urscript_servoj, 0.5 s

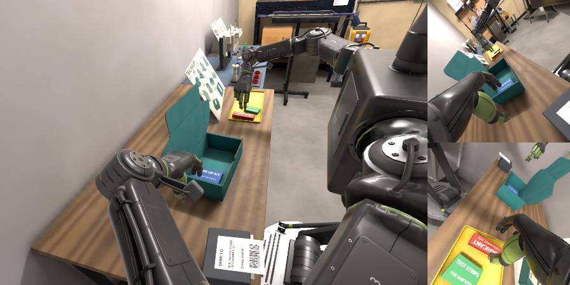R joints 93 68 -110 73 -45 76 83, 443 -400 90, -1 0 -100, -2 100 0, 56, tips 15 11 125, 24 82 126, 6 82 125, -10 40 66, -22 39 60. L joints 70 69 -64 105 123 -71 -57, 408 224 191, 0 -17 -99, -4 98 -17, 63, tips 14 -8 125, 24 -86 125, 6 -86 126, -10 -40 66, -21 -39 60. Torso joints 387. Base. Camera 204 490 592, 34 -70 -63, -92 -40 -5
servoj([1.6269, 1.1794, -1.9261, 1.2761, -0.7922, 1.3184, 1.4530]) # right
rq_move(107) # right
set_thumb([0.015, 0.011, 0.125]) # right
set_index([0.024, 0.082, 0.126]) # right
set_middle([0.006, 0.082, 0.125]) # right
set_ring([-0.010, 0.040, 0.066]) # right
set_little([-0.022, 0.039, 0.060]) # right
servoj([1.2144, 1.2010, -1.1247, 1.8378, 2.1478, -1.2322, -1.0032]) # left
rq_move(87) # left
set_thumb([0.014, -0.008, 0.125]) # left
set_index([0.024, -0.086, 0.125]) # left
set_middle([0.006, -0.086, 0.126]) # left
set_ring([-0.010, -0.040, 0.066]) # left
set_little([-0.021, -0.039, 0.060]) # left
set_torso([0.387])
set_base([0.000, 0.000, 0.0000])

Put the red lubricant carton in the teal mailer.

servoj([1.4878, 1.1310, -1.9259, 1.2123, -0.7613, 1.2252, 1.3469]) # right
set_little([-0.021, 0.039, 0.060]) # right
set_index([0.024, -0.085, 0.125]) # left
set_base([0.000, 0.000, -0.0003])
